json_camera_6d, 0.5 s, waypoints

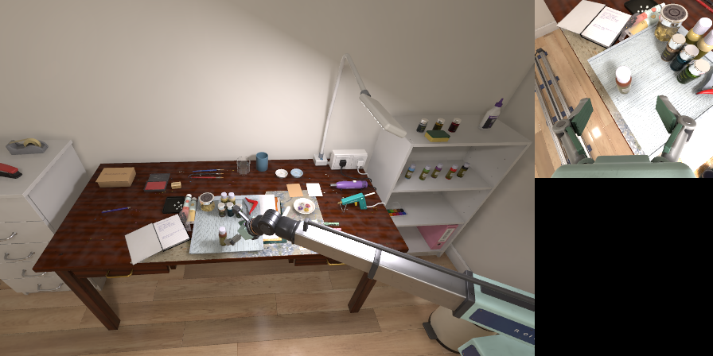R -140 226 1088, -65 31 69, 45 -57 69, 96. Base. Camera 1004, 3 -76 -65
{"arm": {"position": [-0.140, 0.226, 1.088], "rotation": [-0.607, -0.760, -0.233, 0.452, -0.571, 0.685], "gripper": 0.096}, "base": [0.000, 0.000, 0.000]}

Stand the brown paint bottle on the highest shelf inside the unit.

{"arm": {"position": [-0.164, 0.237, 1.114], "rotation": [-0.607, -0.760, -0.233, 0.452, -0.571, 0.686], "gripper": 0.096}, "base": [0.000, 0.000, 0.000]}
